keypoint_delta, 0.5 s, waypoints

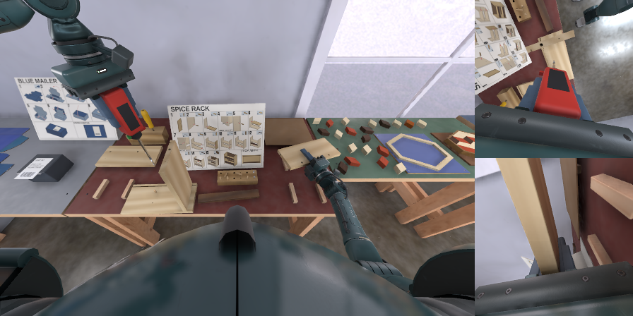R 300 530 495, -33 0 94, -1 100 -1, 16. L -273 221 326, 0 100 -1, -49 -1 -87, 42. Base. Head 0 49. Camera 1403, 0 75 66, 100 0 0

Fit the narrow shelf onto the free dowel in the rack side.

R482399407499515499499484499 L500499499505500510495500492 B500501500 E500500
